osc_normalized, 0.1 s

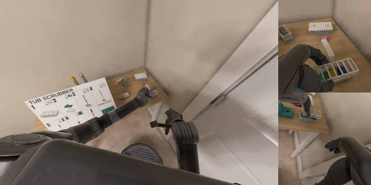R 284 -100 909, 0 0 -100, 100 0 0, 96, tips 15 -12 123, 21 106 124, 4 106 125, -13 107 122, -28 104 102. L 528 32 819, 36 -46 -81, -79 -62 0, 35, tips 15 -21 124, 24 -71 125, 6 -71 125, -10 -43 56, -22 -42 51. Base. Head 12 52. Camera 68 15 1436, 60 13 -79, 21 -98 0

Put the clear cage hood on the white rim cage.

[0.000, 0.000, 0.000, 0.000, 0.000, 0.000, -1.00, 0.000, 0.000, 0.000, 0.000, 0.000, 0.000, 0.000, 0.000, 0.000, 0.000, 0.000, 0.000, 0.000, 0.000, 0.000, 0.000, 0.001, -0.004, 0.000, 0.000, 0.000, 0.57, 0.000, 0.000, 0.000, 0.000, 0.000, 0.000, 0.000, 0.000, 0.000, 0.000, 0.000, 0.000, 0.000, 0.000, 0.000, 0.000, 0.000, 0.000, 0.000, 0.000]
